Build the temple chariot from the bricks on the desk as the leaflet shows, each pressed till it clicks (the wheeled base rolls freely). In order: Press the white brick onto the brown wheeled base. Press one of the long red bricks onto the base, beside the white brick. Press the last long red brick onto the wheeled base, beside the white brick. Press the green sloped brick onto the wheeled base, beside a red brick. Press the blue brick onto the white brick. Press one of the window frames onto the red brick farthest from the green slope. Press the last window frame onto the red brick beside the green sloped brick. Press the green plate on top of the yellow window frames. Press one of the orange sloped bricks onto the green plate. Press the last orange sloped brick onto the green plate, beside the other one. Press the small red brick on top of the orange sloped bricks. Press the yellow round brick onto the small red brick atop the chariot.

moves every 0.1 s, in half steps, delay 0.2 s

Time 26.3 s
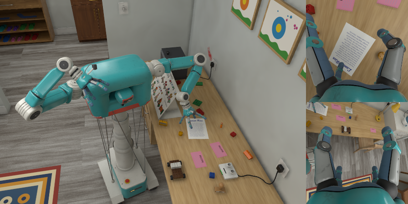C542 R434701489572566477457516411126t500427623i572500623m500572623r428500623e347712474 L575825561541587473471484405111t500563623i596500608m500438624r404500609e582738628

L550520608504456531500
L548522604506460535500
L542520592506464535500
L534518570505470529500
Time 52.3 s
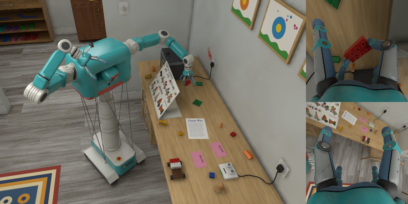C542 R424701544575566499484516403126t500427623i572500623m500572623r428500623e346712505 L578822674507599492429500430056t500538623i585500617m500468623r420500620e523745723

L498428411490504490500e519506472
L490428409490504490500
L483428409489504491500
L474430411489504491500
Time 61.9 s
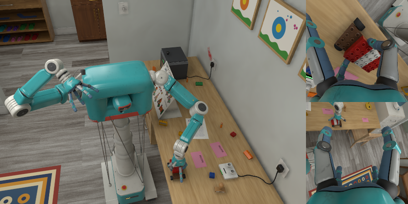C542 R419701478566566464440516422126t500427623i572500623m500572623r428500623e332712480 L540841471499600498401498485056t500537622i599500606m500468622r400500605e574774536

L499528506
hold
hold
hold
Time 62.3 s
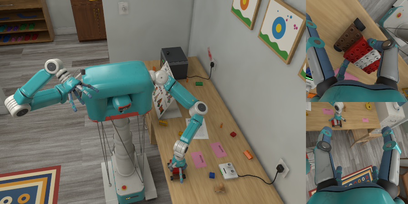C542 R419701478566566464440516422126t500427623i572500623m500572623r428500623e332712480 L540842471499600497401498485056t500538622i599500606m500468622r400500605e573775536

hold
hold
L501518507t500472489i501500499m500540479r501500501
L501512507t500490498i501500500m500516496
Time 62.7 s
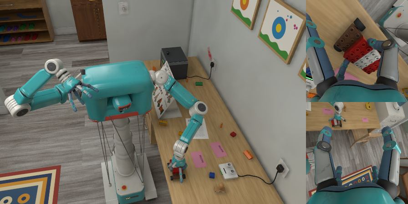C542 R419701478566566464440516422126t500427623i572500623m500572623r428500623e332712480 L540842471499600497401499485056t500538622i599500606m500468622r400500605e573775536

L499508506t500501500m500500501r499500500
L497504505t500501500m500498500
L498502504t500502500i499500501m500497500
L499496502t500503500i498500502m500497500
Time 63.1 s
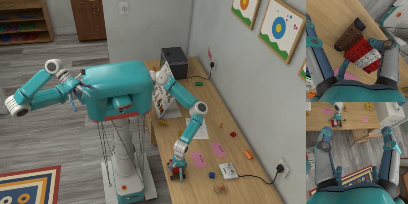C542 R419701478566566464440516422126t500427623i572500623m500572623r428500623e332712480 L540842471499600498401499485059t500540622i598500606m500467622r401500605e574774536

L499492502t500512500m500484500r501500501
L500484500t500512501i499500501m500483501r502500502e499502502
L501454498t500507501m500487500
L503420499498500499500r501500501
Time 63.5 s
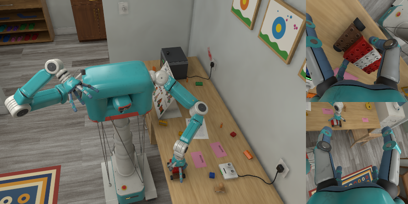C542 R419701477566566464440516422126t500427623i572500623m500572623r428500623e332712480 L540842472499600498401498485071t500545622i597500607m500461623r401500606e574774536

L508394506497502496500
L516384517i499500501
L528386528500502496500r501500500
L542396541502504492500
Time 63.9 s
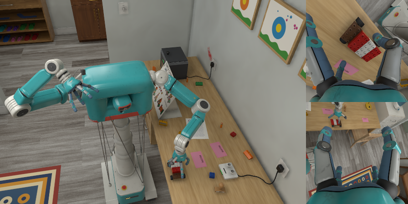C542 R419701477566566464440516422126t500427623i572500623m500572623r428500623e332712480 L541826472500600497401499486090t500552623i597500608m500448623r403500608e577768536

L559416557501506489500
L570436569502506487500
L579456578502508487500r498500498
L584470583503508486500r498500498
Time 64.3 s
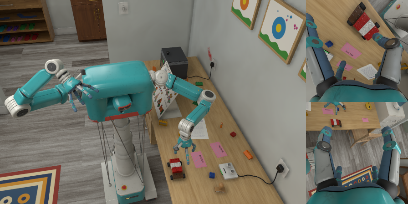C542 R419701477566566464440516422126t500427623i572500623m500572623r428500623e332712480 L550804480505600497401505489090t500552623i596500608m500448623r407500611e586754544

L585474584503508486500r498500498
L585474581503508486500r496500496
L584474583503508486500
L584474583503508486500
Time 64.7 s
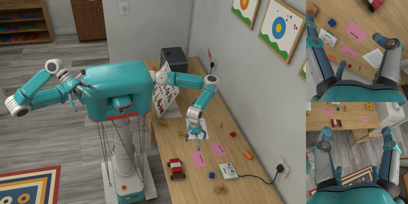C542 R419701477566566464440516422126t500427623i572500623m500572623r428500623e332712480 L566797496514599498401514494090t500552623i596500608m500448623r408500612e592740565

L584474583503506486500
L585472581504506484500
L585472581504506484500
L586474582503508486500
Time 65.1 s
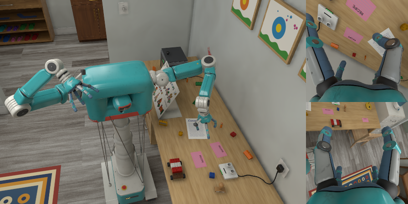C542 R419701478566566464440516422126t500427623i572500623m500572623r428500623e332712480 L585792514525597498403525500090t500552623i596500608m500448623r408500612e588716585

L586474582503508486500
L586472582503506486500
L586474582503506486500
L585474581504506484500e467474521
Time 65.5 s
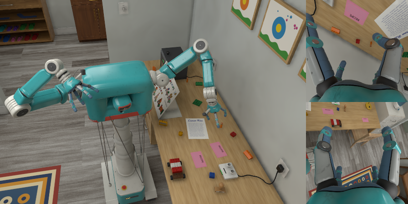C542 R419701478566566464440516422126t500427623i572500623m500572623r428500623e332712480 L607785534537593498407537507090t500552623i596500608m500448623r408500612e575693593

L585474581505506485500
L585474579505506485500r498500498
L584474578504506484500
L577476573505506487500r498500498
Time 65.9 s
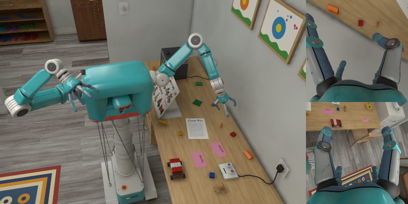C542 R419701478566566464440516422126t500427623i572500623m500572623r428500623e332712480 L626780553547588499413547513090t500552623i596500609m500448623r408500612e567686598

L563480561503506490500r498500498
L549486545502504492500
L528490525
L507496508501500498500r496500497
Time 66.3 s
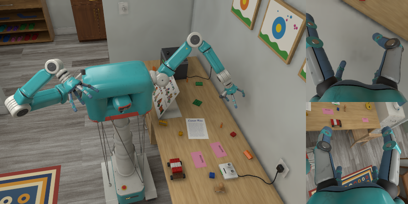C542 R419701478566566464440516422126t500427623i572500623m500572623r428500623e332712480 L643775569555583499418555518090t500552623i596500609m500448623r409500613e565686600

hold
hold
Lr497500497
Lr497500497 B495500501
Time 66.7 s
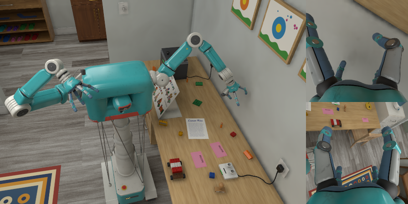C542 R419701478566566464440516422126t500427623i572500623m500572623r428500623e332712480 L647774572557582499420556519090t500552623i596500609m500448623r408500612e565686600

Lr497500497 B487500502
B478500505
L498496508 B470500506
B462500508
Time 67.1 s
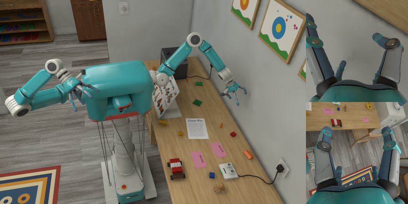C542 R419701479566566464440517421126t500427623i572500623m500572623r428500623e331712483 L646774574557582500420556519090t500552623i596500609m500448623r407500612e565686603

B455500510
B448500511
B441500513
B437500514
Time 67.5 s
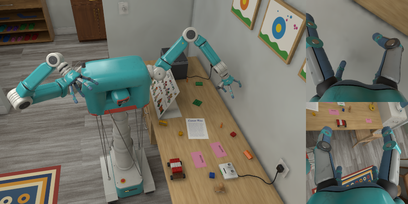C542 R416701495566566465442517420126t500427623i572500623m500572623r428500623e328712496 L642774594557582501419556518090t500552623i596500609m500448623r407500611e560686622

B434501515
B433501516
B432500520
B432500521
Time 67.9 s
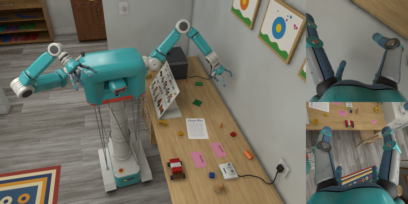C542 R411701518567566467444516419126t500427623i572500623m500572623r428500623e323712520 L634774622557582502419556515090t500552623i596500609m500448623r407500611e551686651

B435500519
B437500521
L500498500 B442500521
B448500520
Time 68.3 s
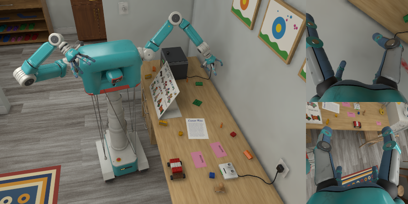C542 R404701549568566469447516417126t500427623i572500623m500572623r428500623e317712544 L623774661557582504418556513090t500552623i596500609m500448623r407500611e540686683

L500498500 B454500519
L501498498 B462500518
B469499516
B478499514
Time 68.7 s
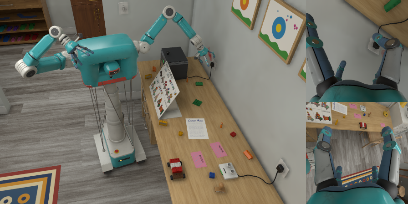C542 R399701569569566471449516416126t500427623i572500623m500572623r428500623e312712563 L616774687557582505418556510090t500552623i596500609m500448623r407500611e531686708

B488499510
hold
hold
hold
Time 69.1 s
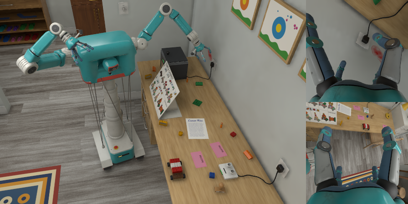C542 R398701581570566473451516414126t500427623i572500623m500572623r428500623e311712570 L611773704557582507418556508090t500552623i596500609m500448623r407500611e527686721

hold
hold
L499498502
hold
